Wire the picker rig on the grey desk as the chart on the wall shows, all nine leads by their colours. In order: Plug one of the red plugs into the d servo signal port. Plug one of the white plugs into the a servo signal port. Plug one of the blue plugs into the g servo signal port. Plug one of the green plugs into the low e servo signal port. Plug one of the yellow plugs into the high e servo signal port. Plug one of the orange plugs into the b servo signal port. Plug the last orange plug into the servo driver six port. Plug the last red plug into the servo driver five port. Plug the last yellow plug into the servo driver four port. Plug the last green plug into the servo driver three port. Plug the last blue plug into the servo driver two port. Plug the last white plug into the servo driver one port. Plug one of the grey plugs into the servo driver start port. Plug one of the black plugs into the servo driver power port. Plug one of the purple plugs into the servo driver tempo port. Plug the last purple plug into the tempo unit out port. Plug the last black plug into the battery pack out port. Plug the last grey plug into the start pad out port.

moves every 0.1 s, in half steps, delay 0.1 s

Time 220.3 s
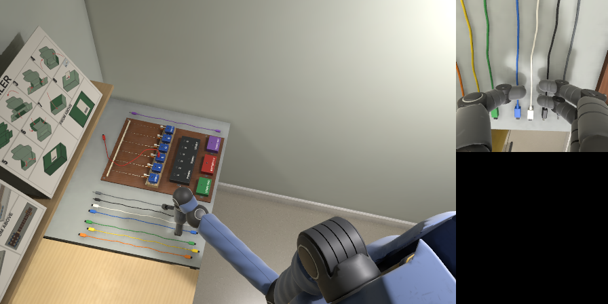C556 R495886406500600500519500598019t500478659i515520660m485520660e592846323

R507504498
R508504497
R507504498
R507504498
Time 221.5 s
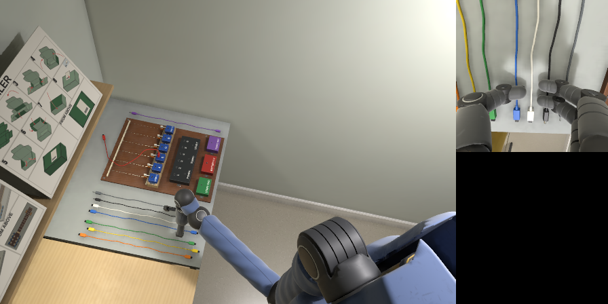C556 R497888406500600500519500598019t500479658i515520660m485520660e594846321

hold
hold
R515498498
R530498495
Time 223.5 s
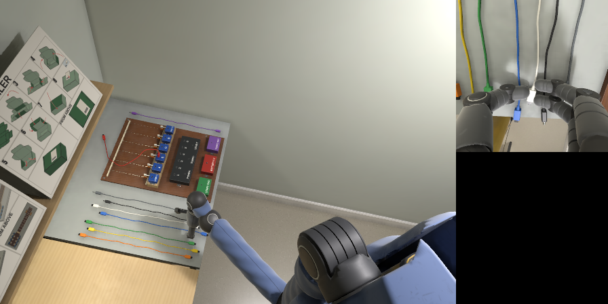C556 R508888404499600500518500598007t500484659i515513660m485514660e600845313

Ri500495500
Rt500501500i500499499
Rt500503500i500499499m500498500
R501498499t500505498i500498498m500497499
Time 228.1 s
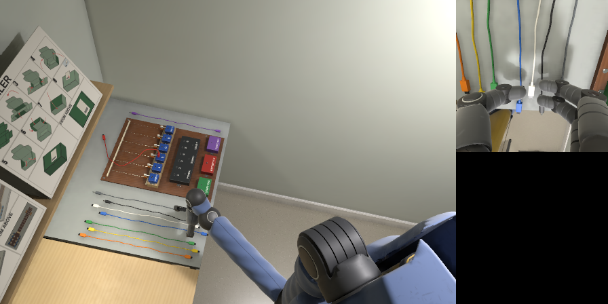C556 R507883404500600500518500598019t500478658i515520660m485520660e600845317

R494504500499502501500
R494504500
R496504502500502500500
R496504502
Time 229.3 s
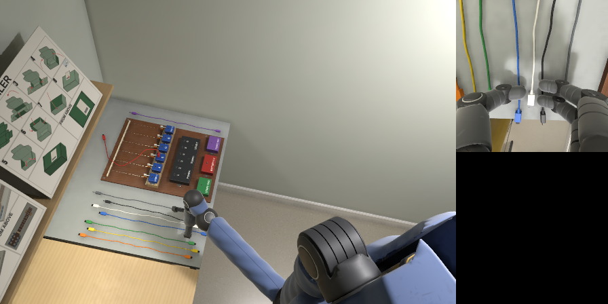C556 R505887404500600500519500598019t500478658i515520660m485520660e599845317

R506504500
R506506500
R501496499i500500501
R501496499
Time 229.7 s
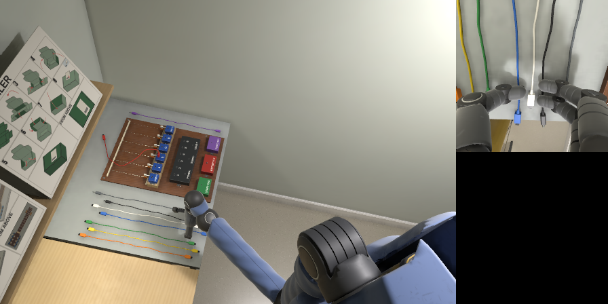C556 R506888404500600500519500598019t500478658i515520659m485520659e599845316

hold
hold
hold
hold
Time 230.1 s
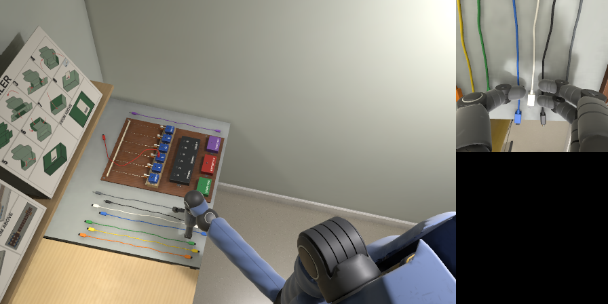C556 R506888404500600500519500598019t500478658i515520660m485520660e600845316

R510498498501502501500
R517498496t500501500
R518498495500502500500
R514498497
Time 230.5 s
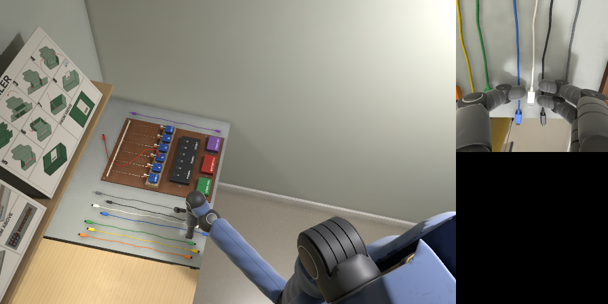C556 R508888404500600500521500598019t500479658i515520660m485520660e601845315

hold
Rt500500501
Rm500501501
hold
Rt500504500i500496500m500496500
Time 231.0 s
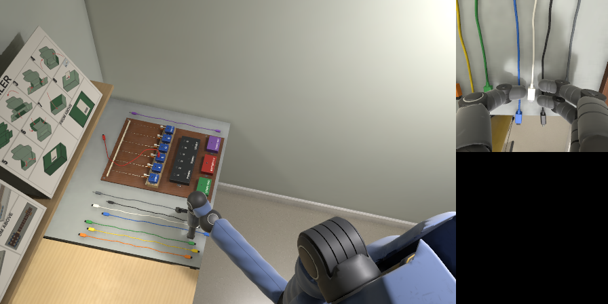C556 R509888404500600500521500598018t500479659i515520660m485520660e602845314

R500498500500502500500t500505500i500495500m500495500
R497498500500504500500i500495500m500495500
R497500500t500504500i500495500m500495500
Rt500503500i500495500m500495500
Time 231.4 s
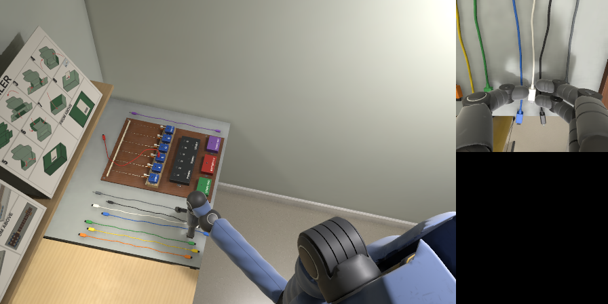C556 R508888404500600500522500597008t500484659i515515660m485515660e601845315

Rt500498500i500495500m500499500
Ri500495500m500501500
R501502499t500501499i500499499m500498499
Rt500504499i500499499m500497499
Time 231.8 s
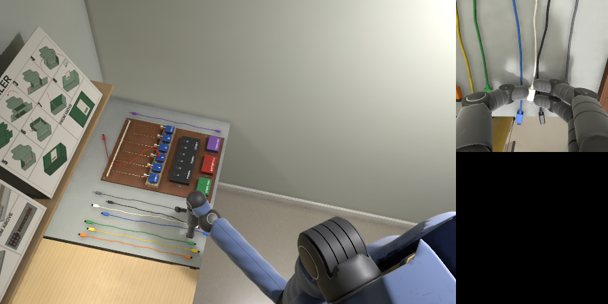C556 R508888404500600500522500597007t500483659i515511660m485514660e601845315

Rt500506497i500498498m500496498
Rm500496498
R503498500
R503492500
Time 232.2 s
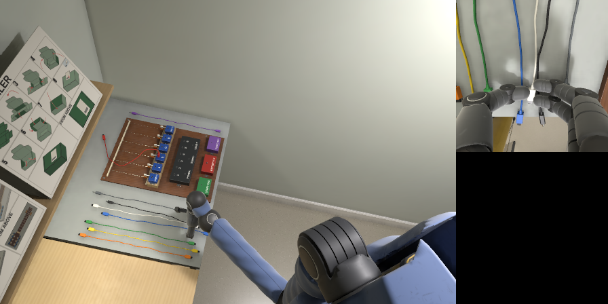C556 R508888404500600500522500597005t500485658i515511660m485513660e601845315

R501486499
R501480499
R503476500
R503476500
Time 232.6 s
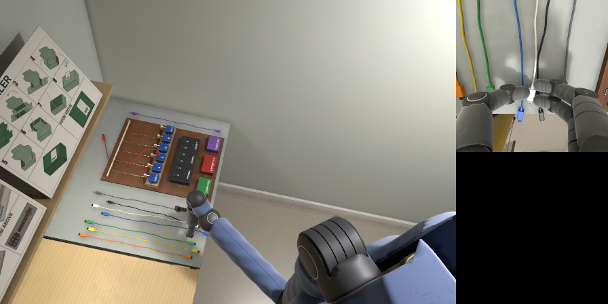C556 R508885404500600500522500597005t500485658i515511660m485513660e601845316

R501484499
hold
hold
hold
R503494500t500508496i500494497m500493497
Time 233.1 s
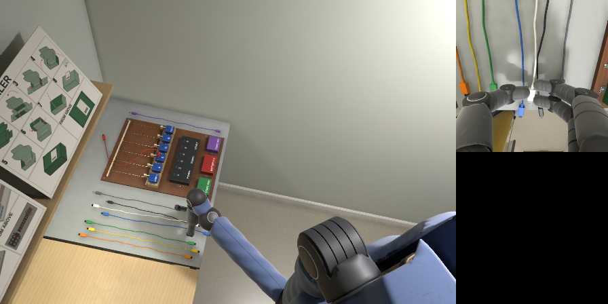C556 R508883404500600500522500597005t500485658i515511660m485513660e601845317

Rt500512493i500491495m500490495
R501492499t500513493i500490495m500489495
R501492499
Rm500488494
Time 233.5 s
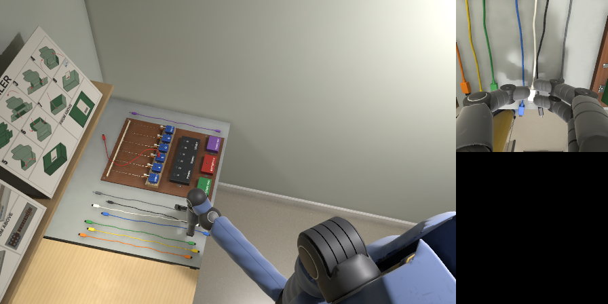C556 R508882404500600500522500597004t500485658i515511660m485513660e601845317

Ri500490494
hold
hold
R494496489t500510494i500492495m500490495
R485496478t500509495i500493496m500491496
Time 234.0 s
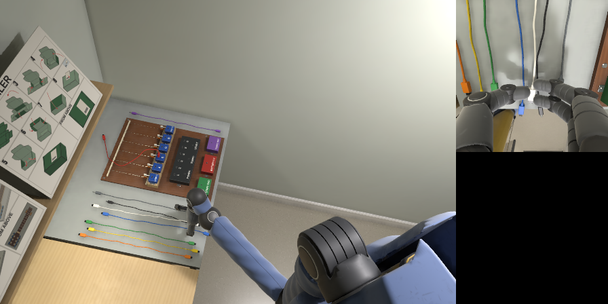C556 R507882403500600500523500597004t500485659i515511660m485513660e601845317

R473500464t500508495i500494496m500492496
R466504455t500507496i500495497m500493497
R470512462t500506496
R482518475t500506497i500496497m500494497
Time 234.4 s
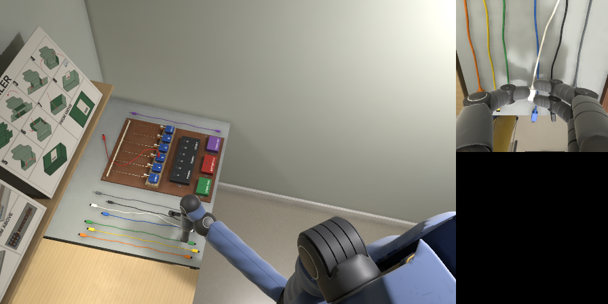C556 R501883395501600501522499597005t500485659i515511660m485513660e603845318

R492512488
Rt500505497
Ri500496498
hold
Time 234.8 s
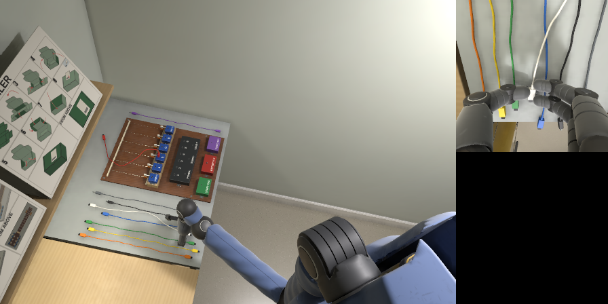C556 R500885394500600500522500597004t500485659i515511660m485513660e602845317

R503498500i500497499m500495498
R503502500t500504498i500498499m500496498
R501506499t500503498
R501508499
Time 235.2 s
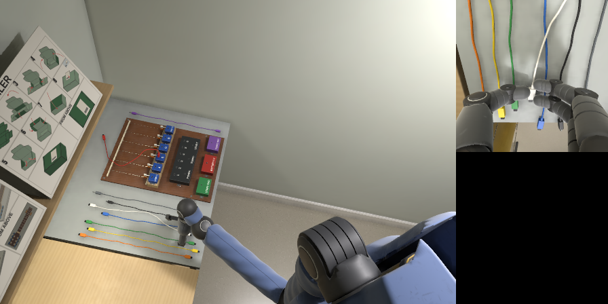C556 R500886394500600500522500597005t500485659i515511660m485513661e602845317

R501506499t500502499i500499499
R503502500m500497498
R503502500
R503504500
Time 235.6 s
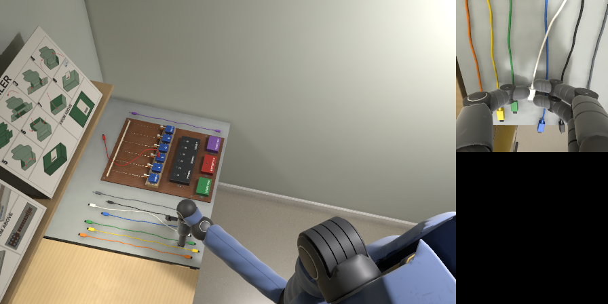C556 R499887394500600500522500597005t500485659i515511660m485513660e602845317

R503504500
R504504498m500498500
R503506500
hold
hold
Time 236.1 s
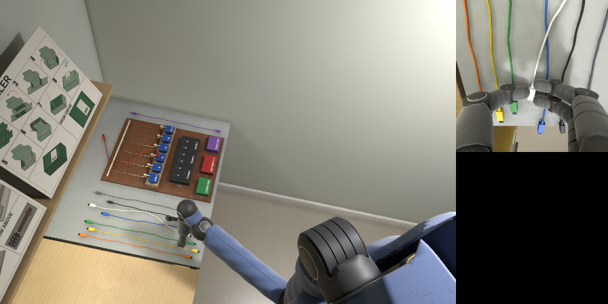C556 R499888394500600500522500597005t500485658i515511660m485513659e602845317

hold
R503502500t500501500i500499500m500499500
Rt500500501i500500501m500499500
R503500500t500498500i500502500m500502500
Rt500497500i500503500m500503500
R503502497t500496500i500505500m500505500
R503502497t500495500i500507500m500505500
Rt500497500i500507500
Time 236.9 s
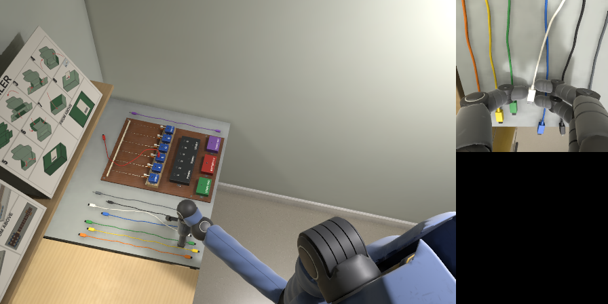C556 R500889394500600500522500597012t500481658i515514660m485517659e603845316

R503500500i500506501m500503501
Rt500499501i500505501
Rt500499501i500504501
hold
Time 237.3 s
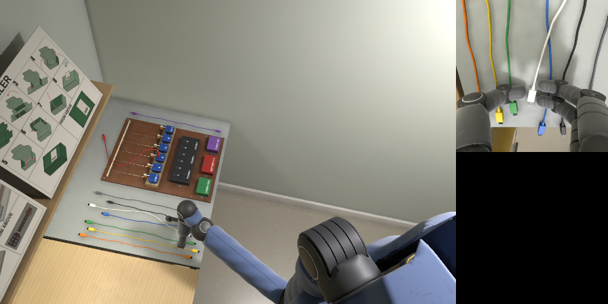C556 R500889394500600500522500597018t500479658i515519659m485519659e603845316

Rt500499501
Ri500502501
Rt500504501i500498501m500497501
Rt500505500i500496500m500496500
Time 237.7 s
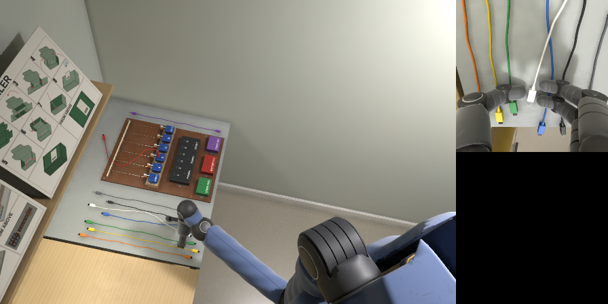C556 R500889394500600500522500597019t500478658i515521660m485520660e602845316

Ri500495500m500495500
R501500499t500504500i500495500m500495500
Ri500495500m500495500
Rt500503500i500495500m500495500
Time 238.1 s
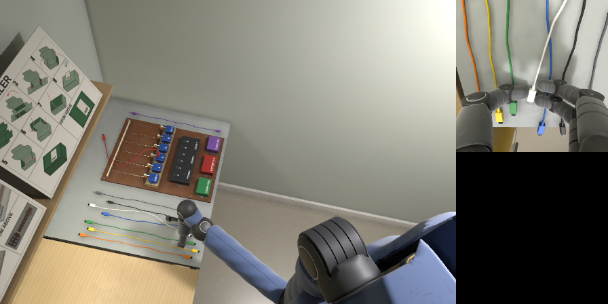C556 R500888394500600500522500597009t500484659i515516660m485514660e602845316

Rt500498500i500495500m500501500
Ri500495500
R501502499i500495500
Rt500501500i500500499m500499500
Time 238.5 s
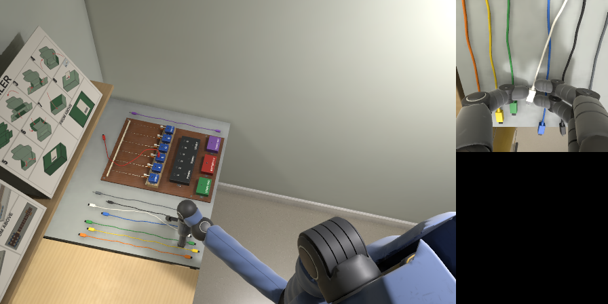C556 R500888394500600500522500597008t500483659i515513660m485514660e602845316

Rt500503499i500500499m500497499
R501498499t500505498i500498499m500496499
R503492500t500505498i500497499
R503486500m500496499
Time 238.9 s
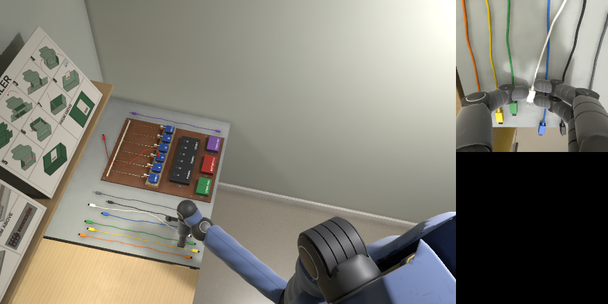C556 R499889394500600500522500597006t500484658i515512659m485513660e602845316

R501480499t500505498
R501476499m500495498
R503476500i500496499
R503484500
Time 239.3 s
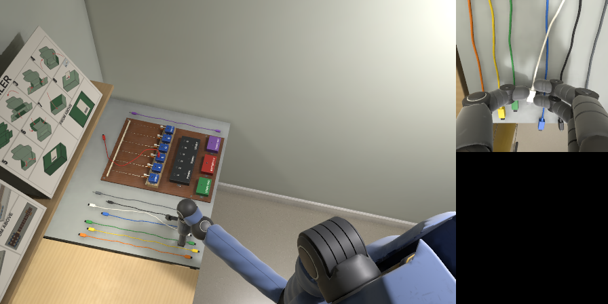C556 R499885394500600500522500597005t500484658i515512660m485513660e602845317

hold
R501496499
hold
hold
hold
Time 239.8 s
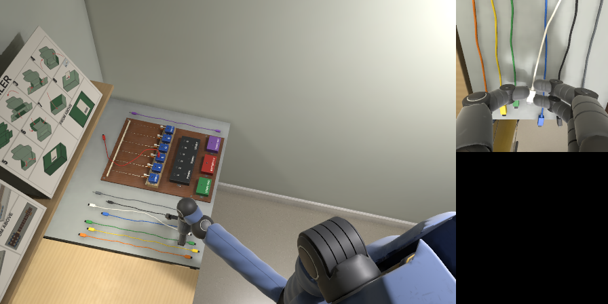C556 R500883394500600500522500597005t500484658i515511660m485513660e602845318

hold
hold
hold
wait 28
R495476509504498504500
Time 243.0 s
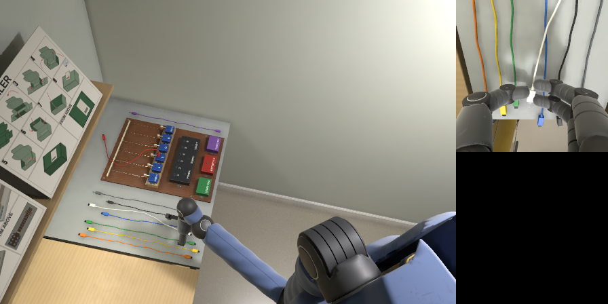C556 R500883394500600500522500597005t500484658i515511660m485513660e602845318

R487454520510494507500
R480434536516490506500
R475426551517490505500e493498561
R469422566520490505500e482496576
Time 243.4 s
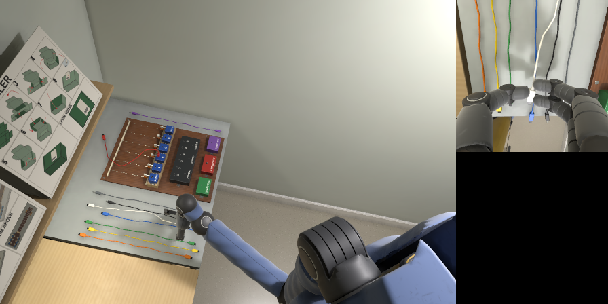C556 R495871402496599510517491598005t500484658i515511660m485513660e603845327

R465428579521492503500e478494586
R465436591521492501500e474490599
R466444596520494499500
R469456599521494501500
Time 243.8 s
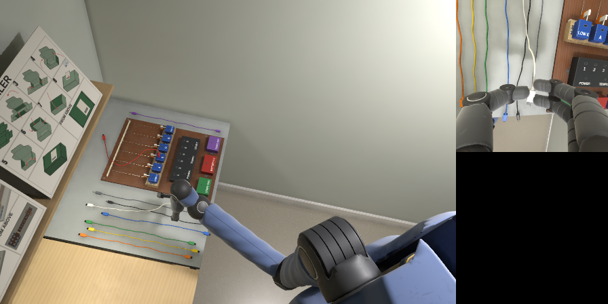C556 R488859418495597523512478597005t500484658i515511660m485513660e600843342

R473466595523494505500
R482478579529494519500
R490490561535494535500
R494494551537492545500
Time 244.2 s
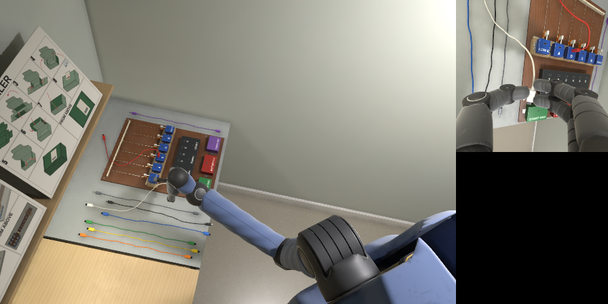C556 R481853439483588543512458590005t500484658i515511660m485513660e606839360

R494498551533490550500e574504438
R491502554529490551500e529522383
R488510551523490554500e505528368
R486516550519490556500e509516405
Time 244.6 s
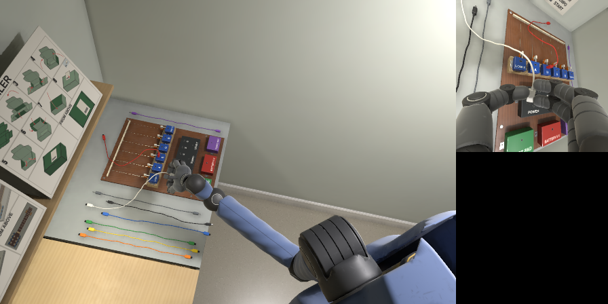C556 R478853451452567557523447582005t500484659i515511660m485513660e614841342

R486520550515486557500
R483524547509482558500
R481528545504480555500
R473532541498476555500
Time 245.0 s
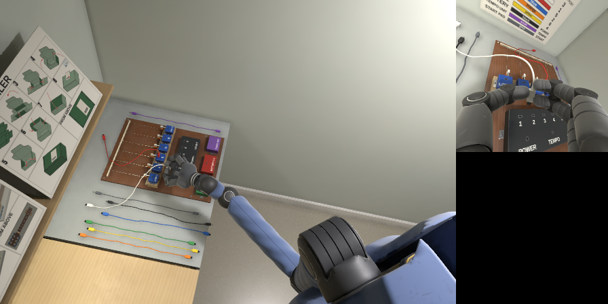C556 R473857462425539553534453582005t500484659i515511660m485513660e616841338

R467532535495472553500
R464528530492472544500
R463524523490474537500
R467516515491478527500
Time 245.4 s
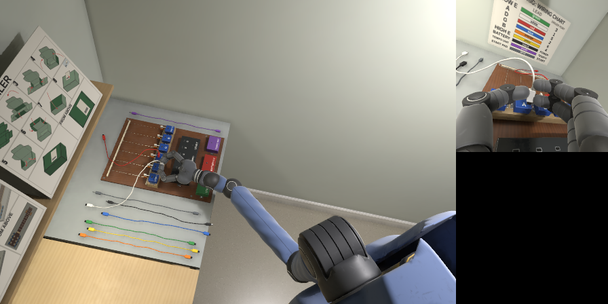C556 R465862468409517538531466589005t500484659i515511660m485513660e614840348

R472510507491480519500
R482504502495486512500
R490500502497492506500
R496500499
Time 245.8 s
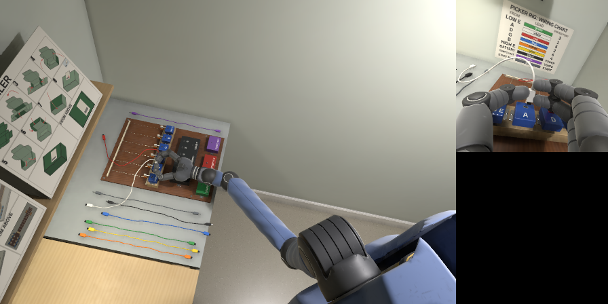C556 R459865470404506526524475594005t500484659i515511660m485513660e608838360

hold
hold
hold
hold
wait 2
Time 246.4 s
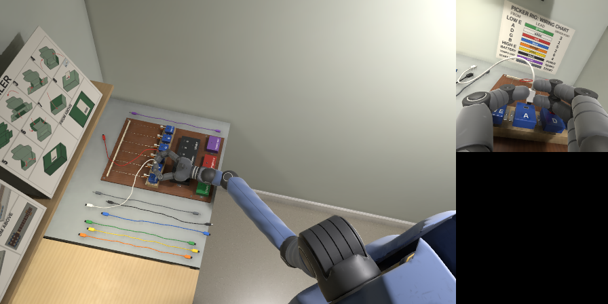C556 R459865470404506526523475594005t500484659i515511660m485513660e608838361

R501500499
R503504500
R503508500
R503508500
R501506499
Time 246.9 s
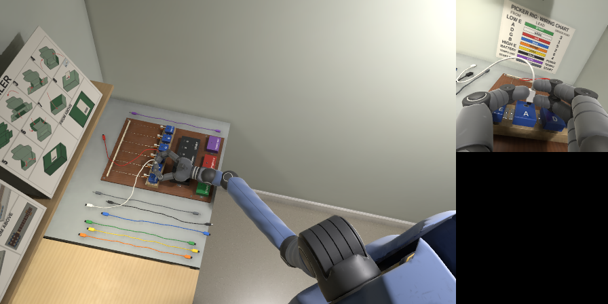C556 R459866470404506526523475594005t500484659i515511660m485513660e608838361

R501504499
R501504499
R501502499
R501502499
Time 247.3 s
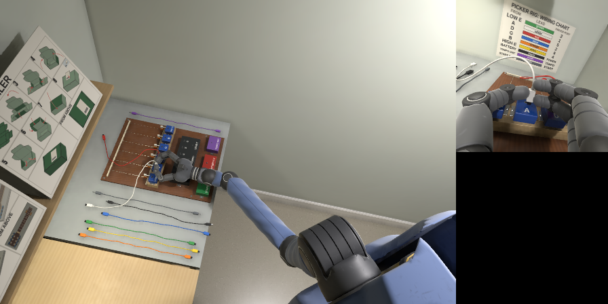C556 R459868471404506526523475594005t500484659i515511660m485513660e607838361

R501502499
R501496499
hold
hold
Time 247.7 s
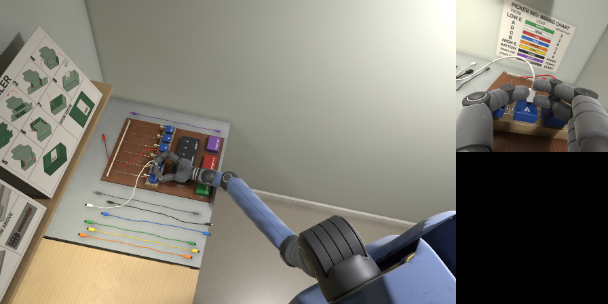C556 R459868471404506526523475594005t500484659i515511660m485513660e607838361

hold
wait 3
R500498497
R498496496499494501500t500507496i500495497m500493497
R497494497499490501500t500508496
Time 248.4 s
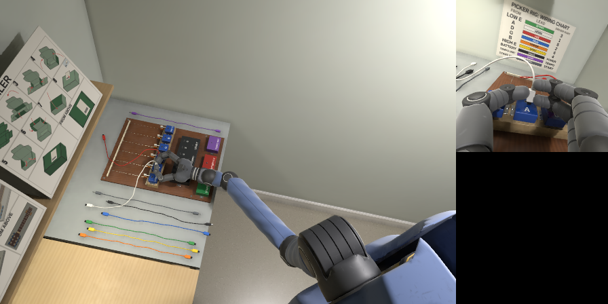C556 R459868470403506525523475594005t500484659i515511660m485513660e608837362

R497496497i500494497
R496498496
R496498496
R497498497
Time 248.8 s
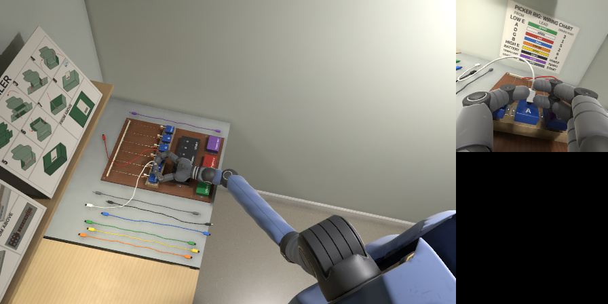C556 R458868470402506521519476595005t500485659i515511660m485513660e607837364

R499500499
R499500499
R499500499
R497500500
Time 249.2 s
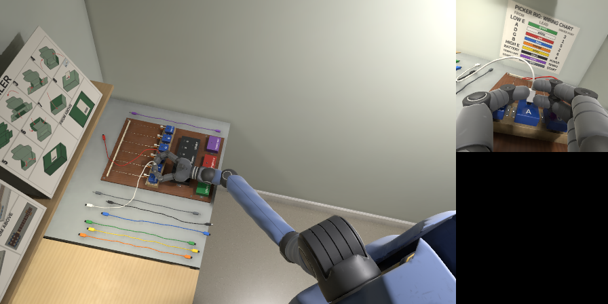C556 R458868470402506521519476595005t500485659i515511660m485513660e607837365

R496500499
hold
R498498496
R498498493
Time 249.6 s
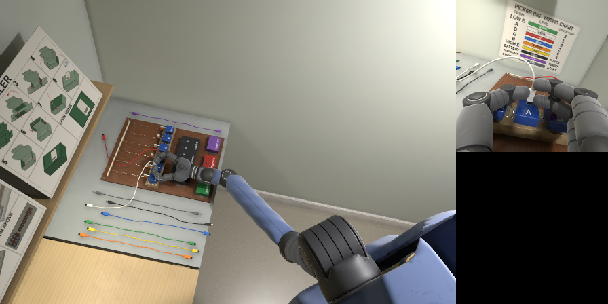C556 R458868470402506521519476595005t500485659i515511661m485513660e607837365

R500498492
R500498492
R501498493
R501500496
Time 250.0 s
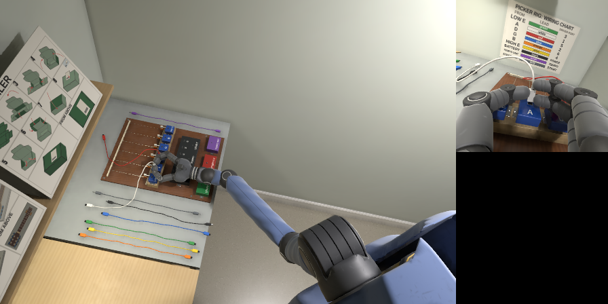C556 R458868469403506521519475595004t500485658i515511660m485514661e607837364

R500500497
R499500499
R499502499
R500502500
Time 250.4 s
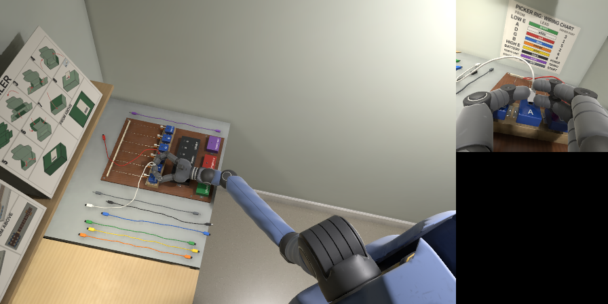C556 R458868469402506521519475595004t500485658i515511660m485514661e607837364

hold
hold
hold
hold
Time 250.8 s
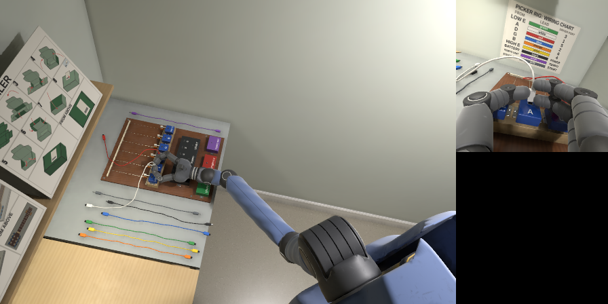C556 R458869469402506521519475595004t500485658i515511661m485514661e607837365

hold
hold
hold
hold
